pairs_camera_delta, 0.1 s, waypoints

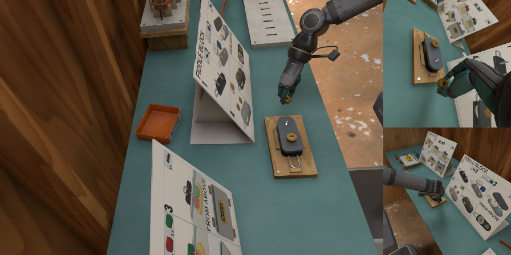R 279 -86 886, 12 65 75, -71 59 -39, 12, tips 12 21 105, 12 54 106, 5 37 53. Base. Camera 724, -12 -64 -76

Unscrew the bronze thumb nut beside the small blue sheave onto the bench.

position x=+9 y=+11 z=+48 rotation rx=+0.1 ry=-0.6 rz=-0.7 grip=-12 thumb thumb_x=+2 thumb_y=+14 thumb_z=-4 index index_x=+2 index_y=-12 index_z=-4 middle middle_x=+0 middle_y=+0 middle_z=+0 | base forward=+0 left=-1 turn_left=+0.0
